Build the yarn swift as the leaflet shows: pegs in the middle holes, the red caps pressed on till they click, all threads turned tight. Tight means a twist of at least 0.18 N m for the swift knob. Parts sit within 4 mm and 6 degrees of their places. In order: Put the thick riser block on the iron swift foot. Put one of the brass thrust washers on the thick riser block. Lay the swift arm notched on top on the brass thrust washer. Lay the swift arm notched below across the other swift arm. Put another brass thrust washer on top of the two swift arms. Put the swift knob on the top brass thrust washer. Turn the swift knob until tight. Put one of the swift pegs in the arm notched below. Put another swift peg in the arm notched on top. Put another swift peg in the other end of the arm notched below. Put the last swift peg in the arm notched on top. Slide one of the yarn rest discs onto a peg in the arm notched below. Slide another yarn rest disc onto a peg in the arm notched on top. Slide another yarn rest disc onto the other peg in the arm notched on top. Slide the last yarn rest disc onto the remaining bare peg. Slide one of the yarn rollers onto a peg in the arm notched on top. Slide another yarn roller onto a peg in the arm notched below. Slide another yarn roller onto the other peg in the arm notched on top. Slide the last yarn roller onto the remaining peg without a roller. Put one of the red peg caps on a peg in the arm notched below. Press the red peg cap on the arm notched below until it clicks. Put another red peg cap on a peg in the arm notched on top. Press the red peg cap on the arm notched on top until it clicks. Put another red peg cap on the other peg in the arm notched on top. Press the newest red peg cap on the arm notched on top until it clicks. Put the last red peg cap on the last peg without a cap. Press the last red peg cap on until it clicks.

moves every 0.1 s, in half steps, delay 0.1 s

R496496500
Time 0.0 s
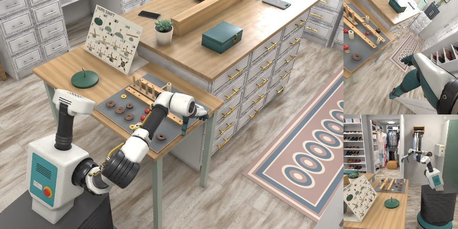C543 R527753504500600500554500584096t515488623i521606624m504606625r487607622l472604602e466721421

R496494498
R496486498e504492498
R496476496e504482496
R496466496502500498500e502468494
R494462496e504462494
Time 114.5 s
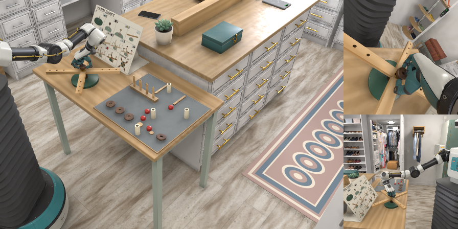C543 R380801662500600500400500492021t516521607i517572608m506544574r490540566l479539560e358739606

R500500500502550500500t501503498i501496498m500500498r500501498l500500498
R500498498502570500500t501507498i501493497m501500497r500500497
R500496498500584500500t500508498i501492497r500500497l501500497
R500496498500594500500t500509498i501490497m500500497r500500497
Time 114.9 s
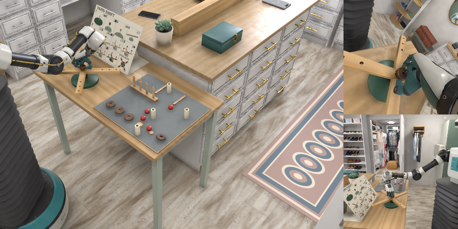C543 R380801662500600500403500524020t517522606i517570607m506544572r490540564l479539558e361749594

R500496498502602500500t501509498m500500497r500500497l501501497
R498496498502608500500m500500497r500500497
R498496498502608500500m500500497r500500497l500500498
R498496498502606500500m500500497r500500497l500500498
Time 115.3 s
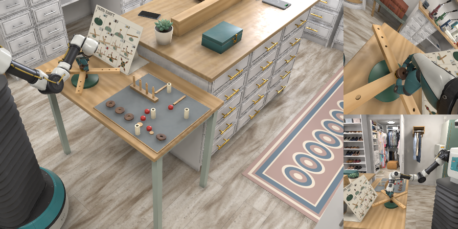C543 R380801662500600499441501581019t517523606i517570607m506544569r490540561l479540555e362762574

R498496498502608500500
R498496498502608500500m500500497r500501498l500501498
R498496498502608498500
R498496498500608498500
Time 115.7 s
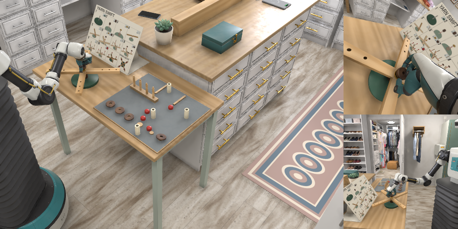C543 R380801662499600499512501599019t517523606i517570607m506544565r491540558l479540553e350771566

R498496498500610498500m500501498r499501499l500501499
R496496498500610498500
R496496498500608498500
R496496498500608498500r500502499
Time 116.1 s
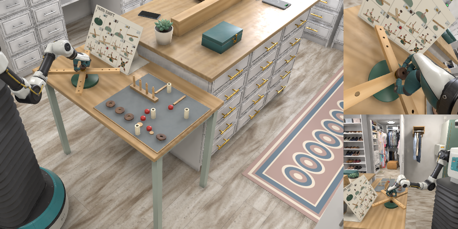C543 R380801662499600499577501564019t517523606i517570607m506544563r490541557l478541551e333774574

R496496498500608498500
R496496498500608498500
R496496498500608498500
R496496500500608498500
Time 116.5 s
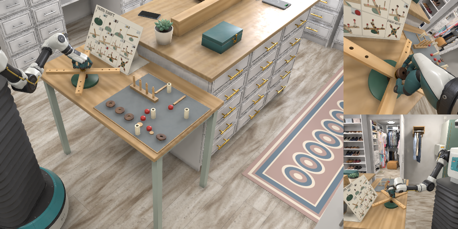C543 R380801662499600500600501493019t517523606i517570607m506545562r490543556l478541551e327767590

R496496500500608498500
R496494500500600500500
R496494500500590500500
R496496500500578500500
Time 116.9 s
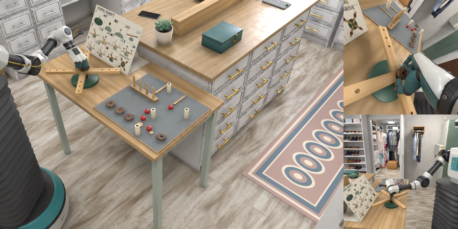C543 R380801662500600500569500428019t517523606i517570607m506545562r490543556l478541551e331752606

R496494500500550500500
hold
R498494500502504500500
hold
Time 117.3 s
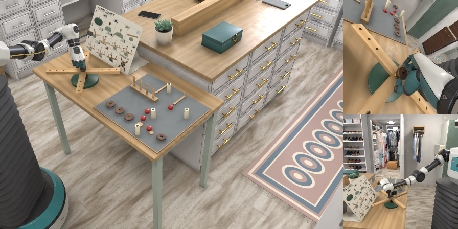C543 R380801662500600499538499408019t517523606i517570607m506545562r490543556l478541551e335740615

hold
R496496500500498500500t500504499i501495499
R496496498500494500500t500500499i500499500
R496496498502490500500t500498500i500502500
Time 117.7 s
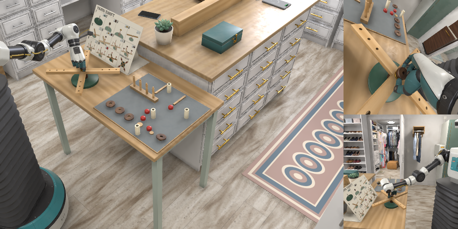C543 R380801662500600499539499408019t517523606i517571608m506545562r490543556l478541551e335740615

R498496498502484500500t499495501i499504500
R498496498500464498500t497494501i499506500m500499503r500499502l500499501
R498496498500442498500t498495500i499505499m500499507r500497503l501497503
R498498496500420500500t500498500m500499509r500498506l500498505
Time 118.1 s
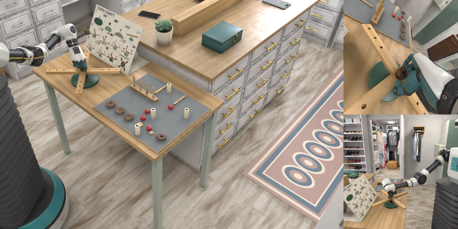C543 R380801662500600500556500417027t515518607i516576608m506544564r490542557l478541552e333746611

R500498496500404500500i500501500r500499504l500499503
R500498496500396500500i500499500m500500505l500500502
R498496496500394498500r500500502l501500502
R498496498502396498500m500500502
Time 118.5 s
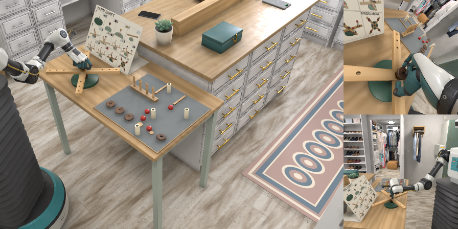C543 R380801662499600500596501470029t516517607i516578607m506543573r490540561l478539556e328762597

R500498498500396500500r500500502
R500498498500396500500r500500502l500500502
R498496500500396500500r500500502
R498498500502394500500r500500502l500500502
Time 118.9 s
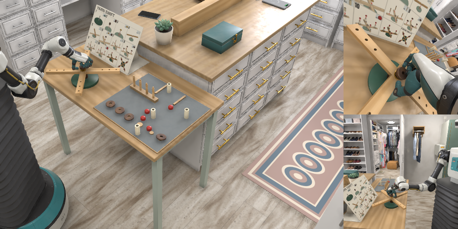C543 R380801662500600499590501543028t516517607i516577607m506543574r490540564l479539558e328772581

R500498500502394500500
R498498498500394500500
R498496500500396502500
R498498500500394502500
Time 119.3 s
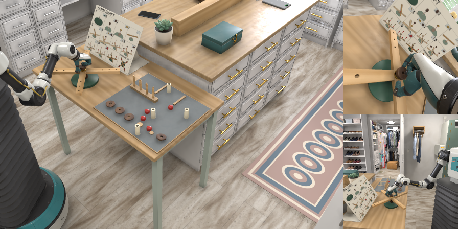C543 R380801662501600499537500593028t516517607i516577607m506543574r490540566l479539560e341774569

R498498500500394502500
R498498500500396502500
R498496500498394504500
R498498500498396504500m500501501
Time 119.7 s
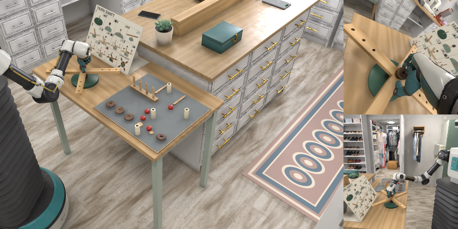C543 R380801662502600500464500593028t516517607i516577607m506543574r490540566l479539560e358767567

R498496500498396502500
R498498500498398502500
R496498500498402502500
R496496498500418502500m499500502
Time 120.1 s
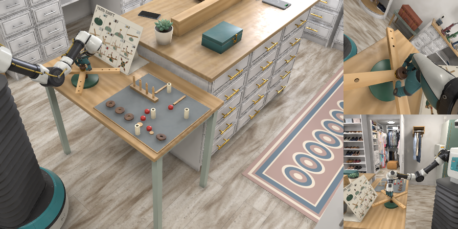C543 R380801662500600500411500545029t516517607i516577607m506544573r490540566l479539560e363756584

R496498496500434500500
R496496496498444498500
R496496496498448498500
R496496496500466500500
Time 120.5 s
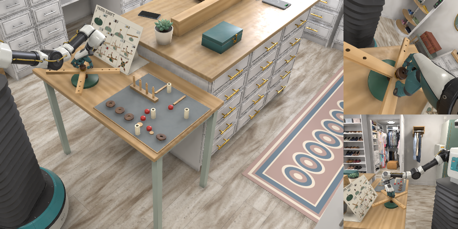C543 R380801662500600500400500500029t516517607i516577607m506543574r490540566l479539560e359744601

R496498496500486500500
hold
Rm501501501
hold
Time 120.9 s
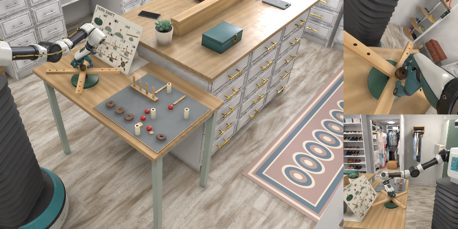C543 R380801662499600500401499489029t516517607i516577607m506543574r490540566l479539560e358737607

Rt501506499i501495500m500500501
R496498496500504498500m500500501
R496498498500506498500m500499500
R496498498500510500500i500495500
R498498498500520500500t499497500
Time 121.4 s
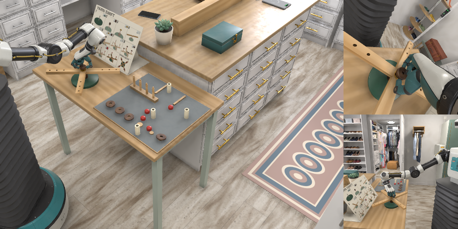C543 R380801662500600500400500490021t517521606i517573607m506543574r490540566l479539560e358738606

R500498498500538498500i499500500
R500498498500558498500t500502499i500498499m500501500l500500499
R500498498500574500500t501507499i501494498m500500497r500500497l501500497
R500498498502586500500t501509498i502491497
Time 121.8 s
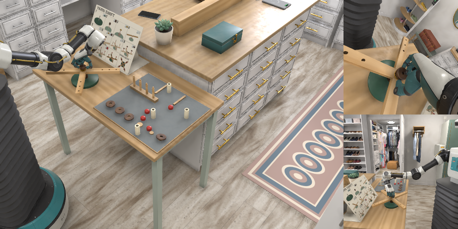C543 R380801662500600500401500515022t516520606i517571607m506543574r490540566l478539559e360747598

R498496498502598500500i501492497m500500497r500500497l501501497
R498496496502606500500t500508498i501490497m500500497r500500497l501501497
R498496496502608502500t501508498m500500497
R498494498502608502500m500500497r500500497l500500498
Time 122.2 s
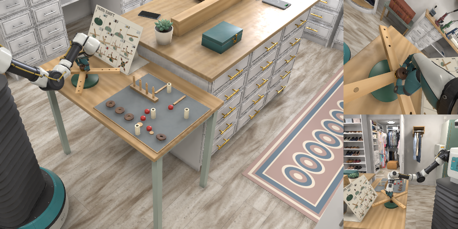C543 R380801662501600499431501572019t516523606i517570607m506543570r490540562l479540556e362760577

R496496498502608500500m500500497r500500497l500500498
R496496498502608500500
R496494498502608500500m500500497r500501498l500501498
R496494498502608498500
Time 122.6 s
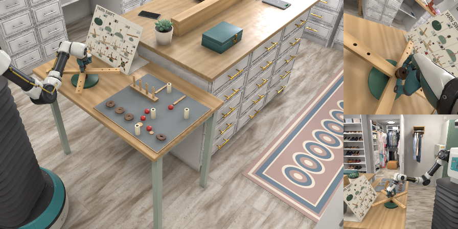C543 R380802662500600499499501600018t517523606i517570607m506543566r490540559l479540553e353770566

R496496498502608498500
R496496498502608498500m500501498r499501499l500501499
R496494498500608498500
R496494500500610500500
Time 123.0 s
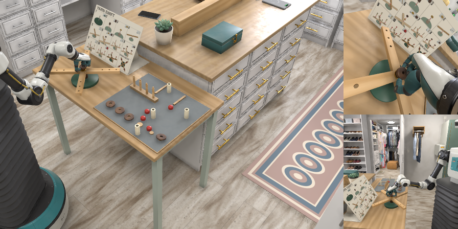C543 R380802662499600500568501573018t517523606i517570607m506544564r490541557l479541552e335774572

R496496500500610498500m500501500r500501499
R496494500502608498500
R496494500502608498500
R496494502500610498500
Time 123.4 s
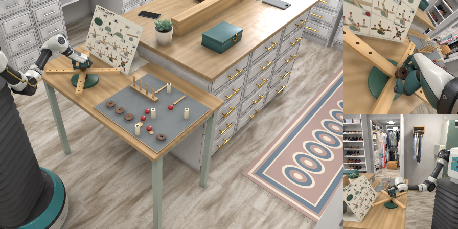C543 R380802662499600500600501507019t517523606i517570607m506545563r490542556l478542551e327769586

R496496502500610500500
R496494502500606500500
R496494500500596498500
R498494502500588498500
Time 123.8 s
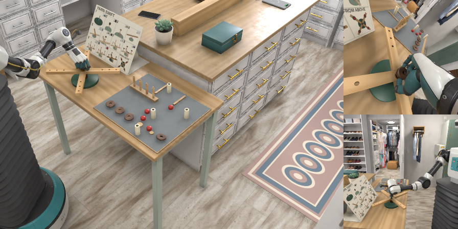C543 R380802662499600500577500436019t516523606i517570607m506545563r490543556l478542551e330755604

R498494502502570500500
R498494500502540500500
hold
hold
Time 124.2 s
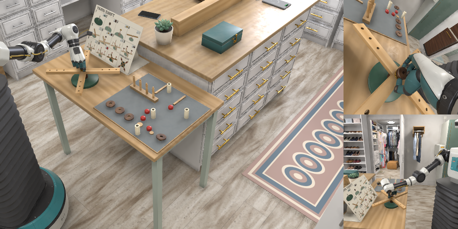C543 R380802662500600499540499408019t516523606i517570608m506545563r490543556l478542551e335741615

R498494500502500500500t500506499i501491497
R498494500502496500500t500502499i501496499
R498494498502492500500t500499500i500501500
R498496498500486500500t500497500i500503500
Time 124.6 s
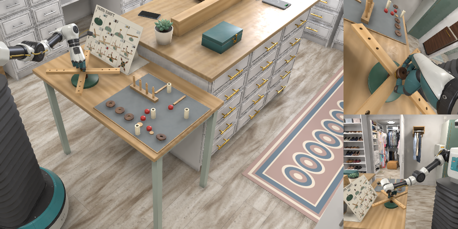C543 R380801662500600500540500408019t516523606i517571608m506545563r490543556l478542551e335741614

R498496498500464498500t497495501i499504500
R498496498500442500500t498493500i499506499m500499504r500500503l500499503
R498498496500418500500t499496500m500500506r500499504
R498496496502404500500t501498500i500502500m500500506r500497504l501498506
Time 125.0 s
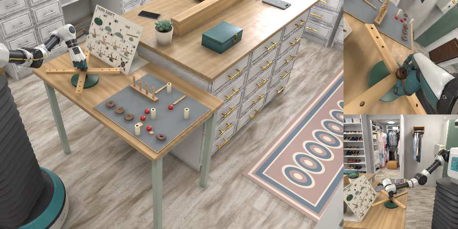C543 R380801662499600500561500421027t515518607i516576608m506545564r490542557l478541551e332750609

R498498496502396498500m500500506r500498505
R500496496500396498500m500499505r500499505l500500503
R498498498500396498500m500499504r500500504l500500502
R498498498500396500500l500500502
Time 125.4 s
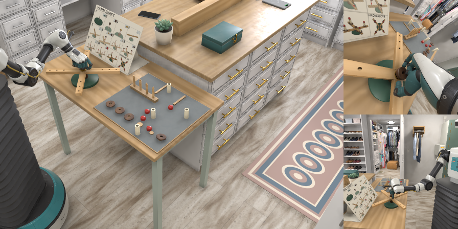C543 R380801662499600500598501479029t516516607i516578608m506544572r490540563l479539557e327765592

R500498498500394500500r500500502
R500496498500394500500
R500498498502394500500
R498498500502394500500
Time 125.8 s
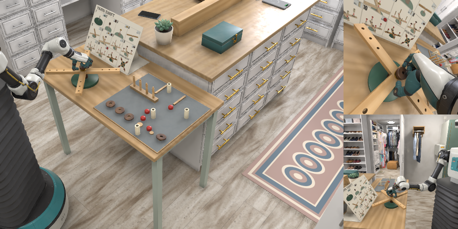C543 R380801661500600499586501551029t516516607i516578608m506544574r490540566l479539559e330773577

R498498500500394500500
R498496500500396502500
R498498500500396502500
R498498500500394502500
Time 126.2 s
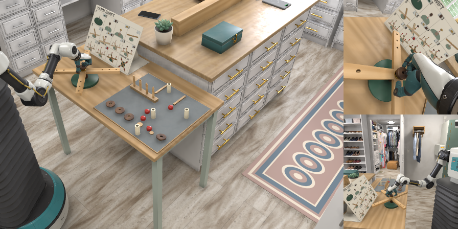C543 R380801662501600499528500596029t516516607i516578608m506544574r490540566l479539559e346773567

R498498500500394502500
R498496500498396504500m500500501
R498498500498396504500
R496498500498394502500
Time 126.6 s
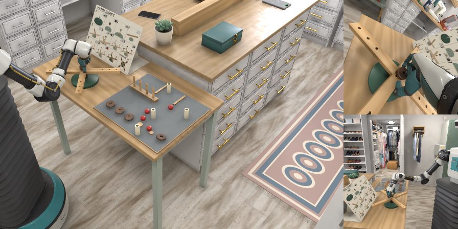C543 R380801662501600500456501590029t516516607i516578608m506543574r490540566l479539559e360765570

R496498500500398502500
R496498500500404502500
R496498498498418500500m499501502
R496498496498432500500
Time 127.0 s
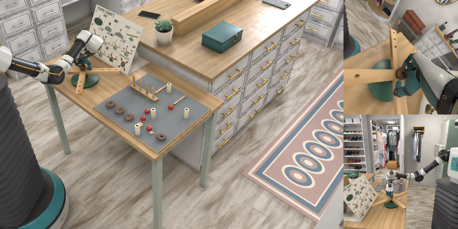C543 R380801662500600501408500538029t516516607i516578608m507543573r490540566l479539559e362753589

R496496496500442500500
R496496496500448500500
R496496496500466498500
hold
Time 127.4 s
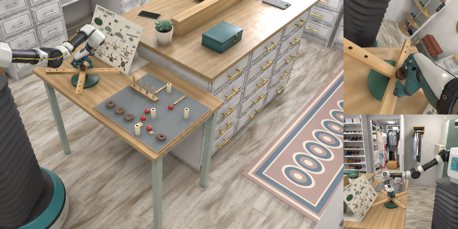C543 R380801662499600501400499495029t516516607i516578608m506544574r490540566l479539559e359740605

hold
Rm501500501
hold
Rt501505500i501495500
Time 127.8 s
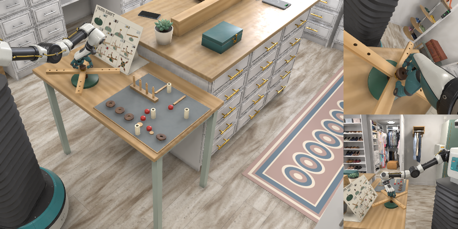C543 R380801662500600500401500489029t516516607i516578608m506544574r490540566l479539559e358738607

R498498498500504500500m500499500
R498498498500508500500t501505500i500495500
R498498498500510500500i500495500
R500498498500520498500t499497500i500495500
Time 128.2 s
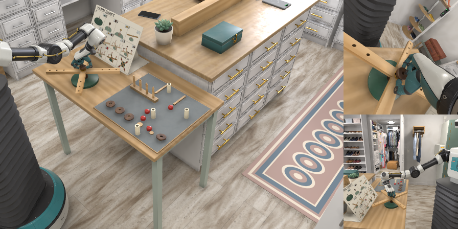C543 R380801662499600500400499492022t516521607i517572608m506543574r490540566l479539559e358738606

R500498500500538498500i501497500
R500498498500560498500t500502499i500497499m500501499r500500499
R500498498500576500500t501507498i501494497m500500497r500500497l500500498
R502498496500588500500t501510497i501491496m500500497l501500497
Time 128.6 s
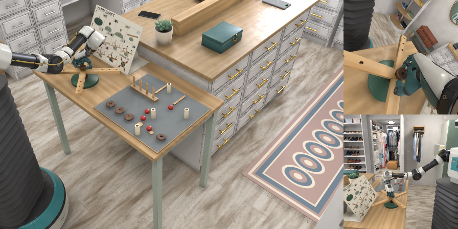C543 R380801662501600500403501523022t516520607i517570608m506543573r490540566l479539559e360747597

R500498498502598500500t501508498m500500497r500500497
R500496498502604500500t501509498i502490497m500500497r500500497l501501498
R498496496502606502500m500500497r500500497l500500498
R498496496502608500500m500500497r500500497l500500498
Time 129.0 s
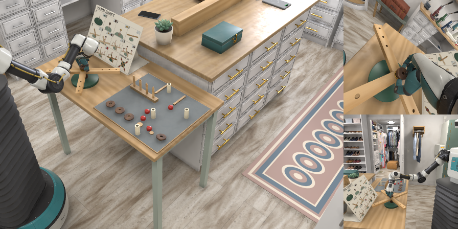C543 R380802662500600499439501579019t516522606i517570607m506543569r490540562l479540556e362760577

R498496498502608500500m500500497r500500497l500500498
R496496498502608500500
R496496498502608500500m500500497r500501497l500501498
R496496498502608498500
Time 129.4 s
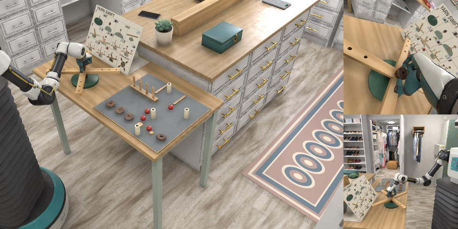C543 R380802662499600499510501599019t516523606i518570608m506543566r490540559l479540553e353770566

R496496498500608498500
R496496498500610498500t501507498m500501498r500501499l500501499
R496496498500610498500
R496496498500610498500
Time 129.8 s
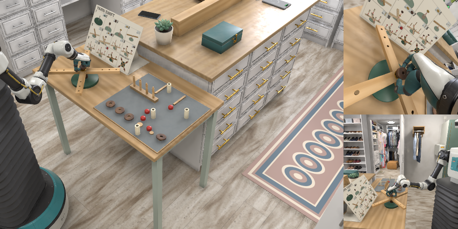C543 R380802662499600500576501565019t516523606i518570608m506544563r490541557l478541552e335774572

R496496500500608498500m500501500r499501499l500500499
R496496500500608498500
R496496500500608498500
R496496500500608500500
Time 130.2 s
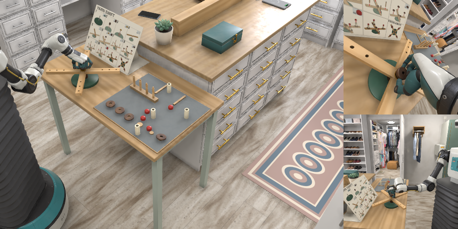C543 R380802662499600500600501495020t516523606i518570608m506545563r490542556l478542551e327769587

R496496502500608500500
R496496502500606498500
R496496500500596498500
R498496500500584500500
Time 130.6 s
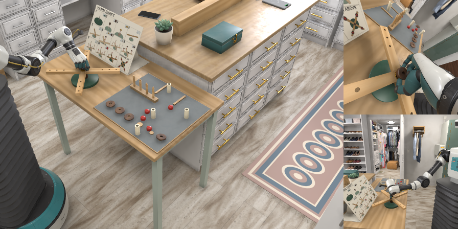C543 R380802662500600500570500429019t516523606i518570608m506545563r490542556l478542551e330755604

R498496502500568500500
R498494500500538500500
hold
hold
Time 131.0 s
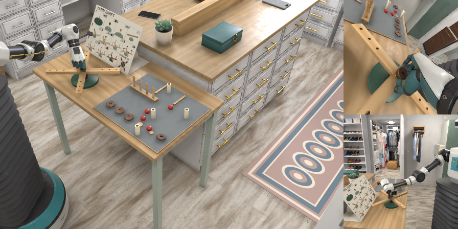C543 R380802662500600499539499408019t516523606i518570608m506545563r490542556l478542551e335740615

Rt502506498i501491497r500501500
R498496500502496500500t500503499i500496499
R498496500502492500500t500499500i500501500r500499500
R498496498500484500500t499497500i500502500r500499500
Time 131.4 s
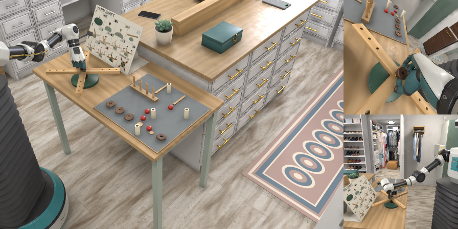C543 R380802662500600500540500408020t516523606i517571608m506545563r490543556l478542551e335741614

R498496498500464500500t498495501i500504500
R498496498500442500500t497493501i499506500m500499504r500500503l500499503
R498498496500420500500t500496500i499506499m500498507r500499504
R498496496500404500500i499502500m500498507r500499507l501498506
